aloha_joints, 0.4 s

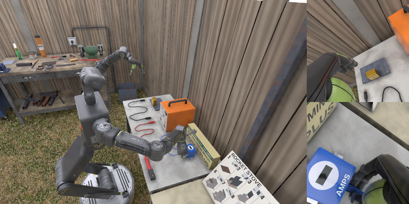R joints 80 48 -93 76 -107 86 -44, 550 -348 37, 16 35 -92, -21 -90 -38, 9, tips 15 34 124, 24 57 125, 5 59 125, -10 43 56, -22 42 51. L joints 124 56 -79 99 90 -99 43, 459 272 448, 0 0 -100, -100 0 0, 96, tips 15 12 123, 21 -106 124, 4 -106 125, -13 -107 122, -28 -104 102. Torso joints 381. Base. Camera -45 -951 1047, 40 72 -56, 88 -47 3
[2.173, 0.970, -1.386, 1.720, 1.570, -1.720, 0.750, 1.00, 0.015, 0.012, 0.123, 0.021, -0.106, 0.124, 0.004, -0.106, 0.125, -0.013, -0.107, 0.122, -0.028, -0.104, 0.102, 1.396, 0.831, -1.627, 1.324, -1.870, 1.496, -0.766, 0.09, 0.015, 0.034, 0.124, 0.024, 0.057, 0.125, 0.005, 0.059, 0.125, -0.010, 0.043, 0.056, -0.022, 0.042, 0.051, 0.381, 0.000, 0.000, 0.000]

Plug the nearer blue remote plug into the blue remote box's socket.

[2.171, 0.968, -1.387, 1.717, 1.569, -1.719, 0.748, 1.00, 0.015, 0.012, 0.123, 0.021, -0.106, 0.124, 0.004, -0.106, 0.125, -0.013, -0.107, 0.122, -0.028, -0.104, 0.102, 1.398, 0.807, -1.624, 1.287, -1.876, 1.487, -0.776, 0.00, 0.021, 0.072, 0.104, 0.020, 0.037, 0.116, 0.005, 0.040, 0.115, -0.010, 0.043, 0.056, -0.022, 0.042, 0.051, 0.381, 0.000, 0.000, 0.000]
